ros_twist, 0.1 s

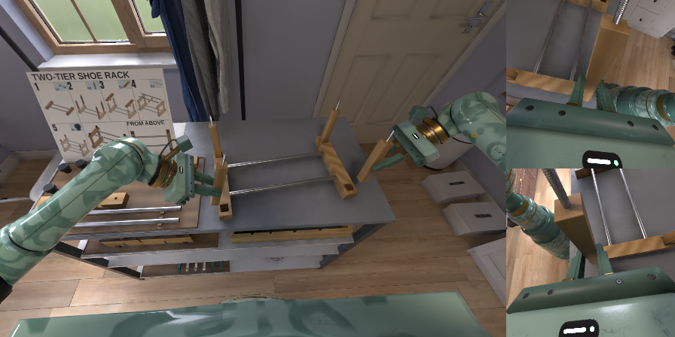R 444 -355 158, -9 70 -71, 99 13 1, 21. L 391 78 152, 10 -70 -70, -99 -14 0, 21. Base. Camera 123 -4 596, 59 -3 -81, -5 -100 0

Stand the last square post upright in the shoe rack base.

right_twist: {linear: {x: -0.001, y: 0.066, z: -0.101}, angular: {x: 0.27, y: 0.08, z: 0.00}}
right_gripper: {position: 0.000}
left_twist: {linear: {x: -0.005, y: -0.005, z: -0.061}, angular: {x: -0.61, y: -0.05, z: -0.09}}
left_gripper: {position: 0.000}
cmd_vel: {linear: {x: 0.000, y: 0.000}, angular: {z: 0.00}}
